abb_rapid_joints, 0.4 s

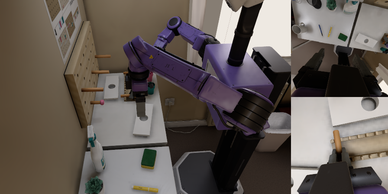R joints 109 65 37 112 -113 -46 77, 507 -333 772, 43 0 -91, 0 -100 0, 18. L joints 151 37 54 94 -6 -116 83, 458 185 1188, 0 0 -100, 0 -100 0, 94. Torso joints 724. Base. Camera 467 749 1723, -4 -74 -67, -100 7 -2
T_ROB_R: MoveAbsJ [108.6,65.1,37.1,111.8,-113.3,-45.6,77.2], vmax, fine, tool0;
T_ROB_R: g_MoveTo 17.6;
T_ROB_L: MoveAbsJ [151.0,36.8,54.1,94.4,-5.7,-116.5,83.0], vmax, fine, tool0;
T_ROB_L: g_MoveTo 94.0;
Set_torso [724.4];
Set_base [0.0,0.0,0.0];

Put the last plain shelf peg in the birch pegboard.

T_ROB_R: MoveAbsJ [114.9,66.1,37.3,113.9,-105.3,-50.5,73.8], vmax, fine, tool0;
T_ROB_R: g_MoveTo 0.0;
T_ROB_L: MoveAbsJ [151.0,36.8,54.1,94.4,-5.8,-116.5,83.0], vmax, fine, tool0;
